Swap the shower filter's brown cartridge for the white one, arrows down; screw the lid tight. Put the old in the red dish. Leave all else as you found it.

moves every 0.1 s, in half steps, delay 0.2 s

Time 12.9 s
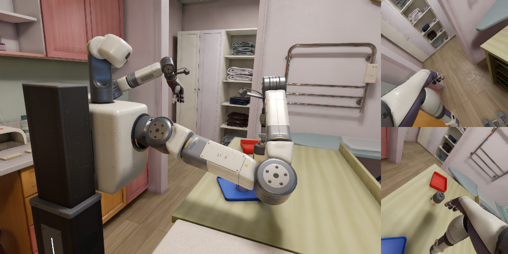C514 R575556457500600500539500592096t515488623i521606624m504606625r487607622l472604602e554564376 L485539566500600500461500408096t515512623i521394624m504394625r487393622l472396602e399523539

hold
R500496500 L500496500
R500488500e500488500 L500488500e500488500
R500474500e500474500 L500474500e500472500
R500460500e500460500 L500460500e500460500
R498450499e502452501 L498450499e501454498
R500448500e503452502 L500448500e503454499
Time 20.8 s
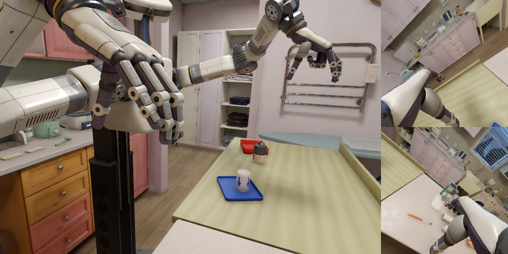C514 R481516319500600500593500463096t515488623i521606624m504606625r487607622l472604602e400524338 L588499412500600500407500537096t515512623i523394624m506394625r490460570l478461562e560483497

Ri502500500m501500500r500460494l502476507
Ri502500500m502500500r502440468l506444494
Rm502500500r503450451l507440465
Rr503477455l504464454
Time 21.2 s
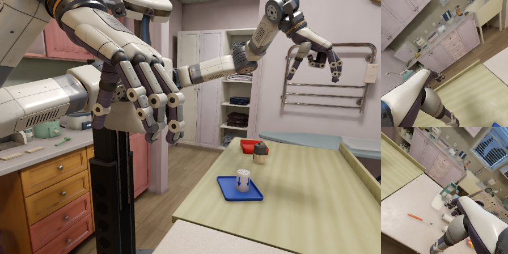C514 R481516319500600500593500463096t515488623i523605624m505606625r487576619l473588609e400524338 L588499412500600500407500537096t515512623i523394624m506394625r490460567l479461560e560483497

Rl501492468
Rl500501486
Rr500500497l501501494
E511503
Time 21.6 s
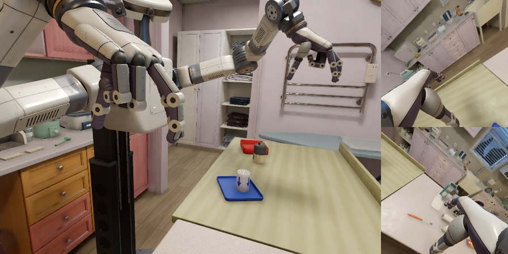C514 R481516319500600500593500463096t515488623i523606624m506606625r490540568l478539564e400524338 L588499412500600500407500537096t515512623i523394624m506394625r490460567l479461560e560483497

E536509
E570518
E604527
E628533
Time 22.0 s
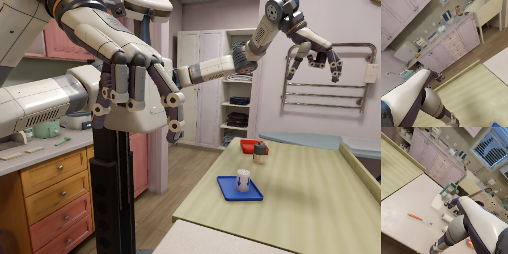C514 R481516319500600500593500463096t515488623i523606624m506606625r490540566l479539559e400524338 L588499412500600500407500537096t515512623i523394624m506394625r490460567l479461560e560483497

E638536
E632535
E610529
E575520
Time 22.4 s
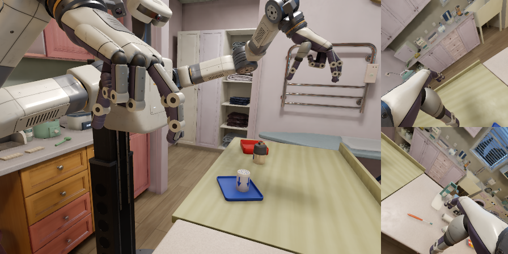C514 R481516319500600500593500463096t515488623i523606624m506606625r490540566l479539559e400524338 L588499412500600500407500537096t515512623i523394624m506394625r490460567l479461560e560483497

hold
hold
hold
hold
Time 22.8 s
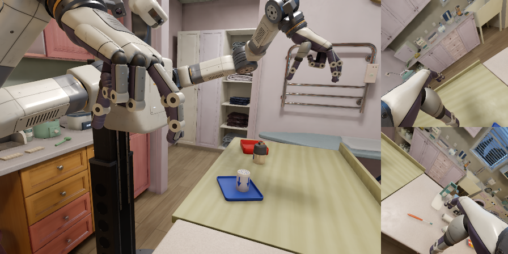C514 R481516319500600500593500463096t515488623i523606624m506606625r490540566l479539559e400524338 L588499412500600500407500537096t515512623i523394624m506394625r490460567l479461560e560483497

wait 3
B500505500
B500518500
B501534500
B501548500
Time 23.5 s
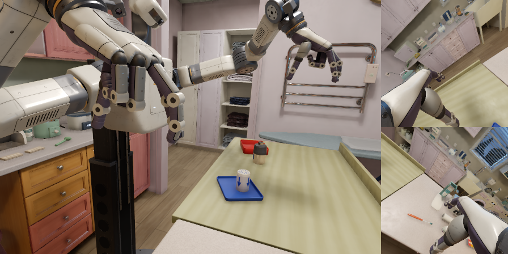C514 R481516319500600500593500463096t515488623i523606624m506606625r490540566l479539559e400524339 L588499412500600500407500537096t515512623i523394624m506394625r490460567l479461560e560483498

B501553500
B501552500
B501542500
B501525500
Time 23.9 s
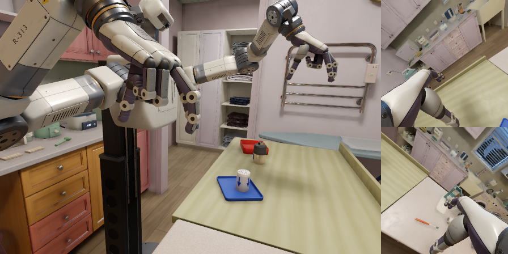C514 R488516335500600500593500463096t515488623i523606624m506606625r490540566l479539559e407524354 L595499428500600500407500537096t515512623i523394624m506394625r490460567l479461560e566483513

hold
hold
hold
hold
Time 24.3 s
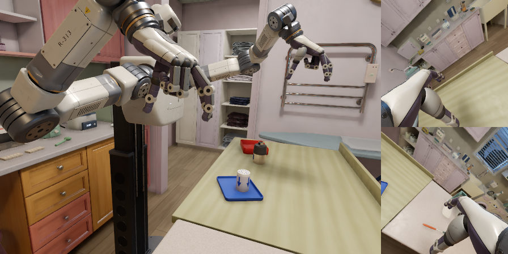C514 R493515348500600499593500463096t515488623i523606624m506606625r490540566l479539559e412524366 L600499440500600499407500537096t515512623i523394624m506394625r490460567l479461560e571483525

hold
hold
hold
hold
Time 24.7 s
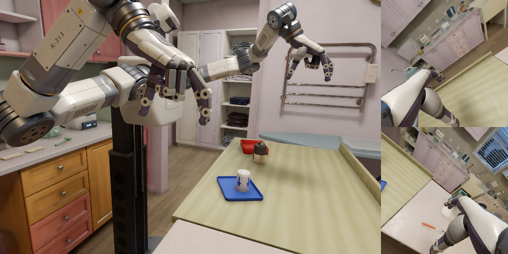C514 R492516346500600500593500463096t515488623i523606624m506606625r490540566l479539559e411524365 L599499438500600500407500537096t515512623i523394624m506394625r490460567l479461560e571483524

hold
hold
hold
R502500502
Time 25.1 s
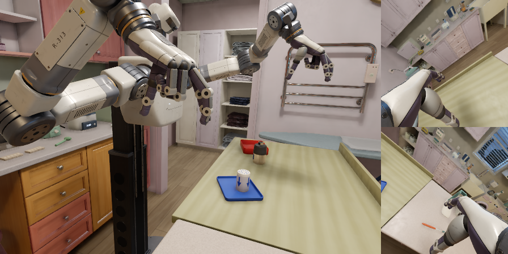C514 R492516346500600500593500463096t515488623i523606624m506606625r490540566l479539559e411524365 L599499438500600500407500537096t515512623i523394624m506394625r490460567l479461560e571483524

R502504500502502500500
R502510498504504500500
R504516496504508500500
R506522495506510499500e504514502
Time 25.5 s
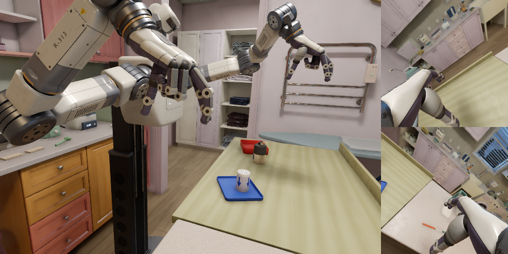C514 R493516346500600500593500463096t515488623i523606624m506606625r490540566l479539559e412524365 L599499439500600500407500537096t515512623i523394624m506394625r490460567l479461560e571483524

R510526497508514499500e506520501
R514530499510516499500e508522501
R516536498510518499500e506522503
R518542498510518499500e508524503
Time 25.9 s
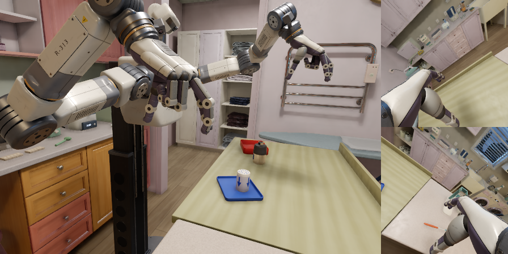C514 R494520346501600505590502457096t515488623i523606624m506606625r490540566l479539559e412527365 L599499439500600500407500537096t515512623i523394624m506394625r490460567l479461560e571483524

R522548500512520499500e507532505
R528550503514522497500e513532505
R533554507516524496500e517534504
R537556510516524496500e520536504
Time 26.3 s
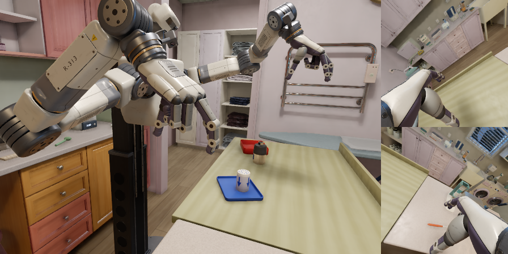C514 R498528346502599512584505446096t515488623i523606624m506606625r490540566l479539559e414531366 L599499438500600500407500537096t515512623i523394624m506394625r490460567l479461560e571483524

R544560516516524496500e524538504
R550558521514522497500e529540505
R557560529516522494500e533540505
R564558536516522494500e537540505
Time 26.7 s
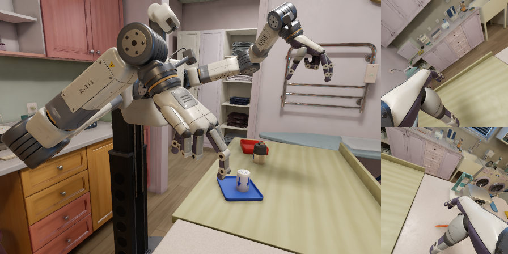C514 R506541349508597523573510432096t515488623i523606624m506606625r490540566l479539559e419540367 L599499438500600500407500537096t515512623i523394624m506394625r490460567l479461560e571483524

R569556544515522492500e543542506
R573550551513520493500e549542507
R578546559513518491500e553540507
R585540568513516489500
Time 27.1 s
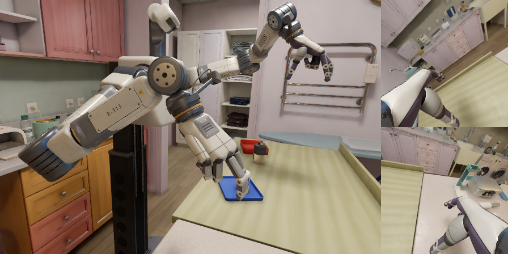C514 R520553356516594532562515423096t515488623i523606624m506606625r490540566l479539559e427549368 L599499438500600500407500537096t515512623i523394624m506394625r490460567l479461560e571483524

R588534578513514489500
R586526584511512487500e567526506
R587518594511510485500e569522505
R584510600508508483500e571516505
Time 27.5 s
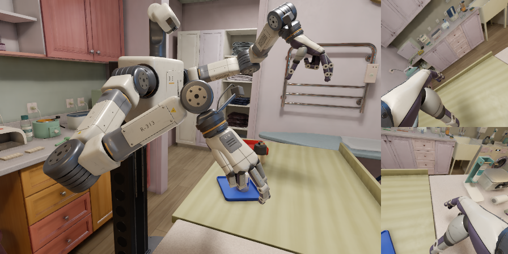C514 R535559369525590537555518419096t515488623i523606624m506606625r490540566l479539559e437554369 L599499438500600500407500537096t515512623i523394624m506394625r490460567l479461560e571483524

R583504607508506483500e575512507
R575496609508504483500e575506507
R569492616508502481500e577502509
R561486617508500479500e575496507
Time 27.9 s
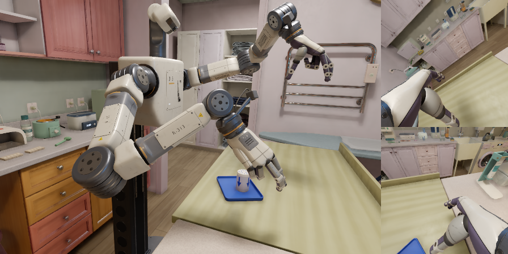C514 R555562391538583541552517416096t515488623i523606624m506606625r490540566l479539559e455558370 L599498438500600500407500537096t515512623i523394624m506394625r490460567l479461560e571483524

R554482619508498479500e575490507
R545480616508496479500e573484509
R535480615506494481500e569482509
R527480614506492479500e567478510
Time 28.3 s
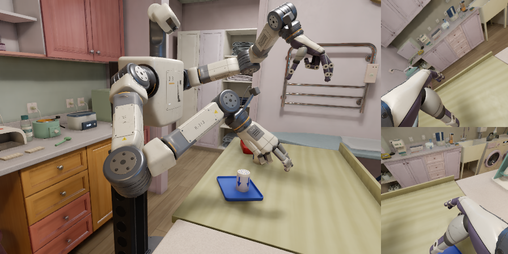C514 R567558415549575545554514417096t515488623i523606624m506606625r490540566l479539559e470556372 L599499438500600500407500537096t515512623i523394624m506394625r490460567l479461560e571483524

R518482607506492481500e563474508
R512484601506490481500e559470508
R505484596504490483500e557468509
R498486589504490483500e553468509
